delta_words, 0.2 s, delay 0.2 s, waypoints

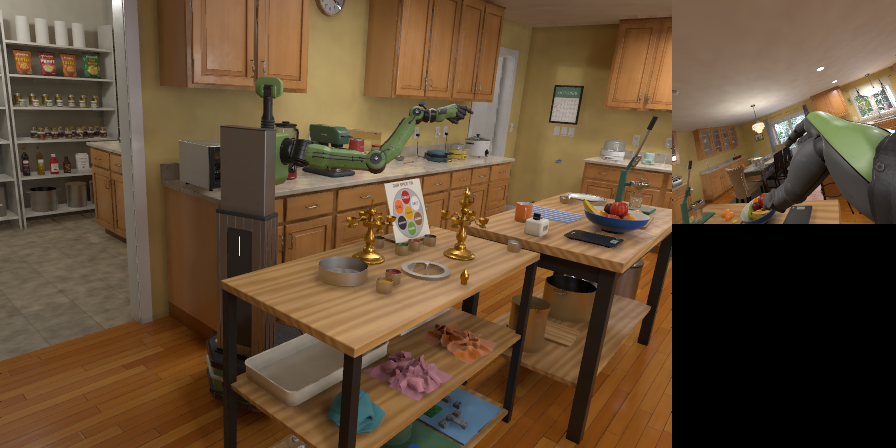R 590 80 2293, 85 34 40, 52 -55 -65, 51, tips 15 2 125, 15 92 125, 6 43 74, -10 40 66. Base. Camera 640, 1 26 97, 100 -5 0

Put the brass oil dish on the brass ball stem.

R left 5 down 86 away 59 tipaway 4 tipleft 12 open 1t500500499i500500500m500500500r500500499
